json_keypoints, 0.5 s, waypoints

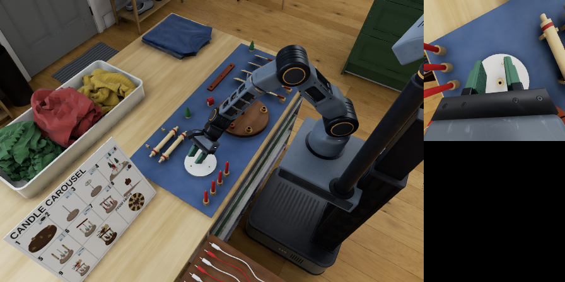R 477 332 86, 20 66 -72, 96 -28 0, 34. Base. Camera 83 852 1083, 31 -50 -81, -85 -53 0
{"arm": {"points": [453.6, 252.1, 172.3, 451.4, 339.3, 85.6, 503.1, 323.9, 85.6]}, "base": [0.0, 0.0, 0.000]}

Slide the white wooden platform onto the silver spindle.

{"arm": {"points": [436.8, 184.6, 171.7, 434.6, 271.7, 85.0, 486.3, 256.4, 85.0]}, "base": [0.1, 0.0, 0.000]}
